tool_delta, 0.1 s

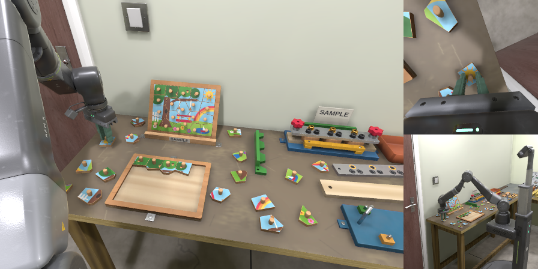R -339 508 652, 0 100 0, -87 0 49, 23. Base. Camera 1331, 1 60 80, 100 -2 0

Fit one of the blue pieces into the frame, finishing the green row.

R500500500500500500477 B500500500
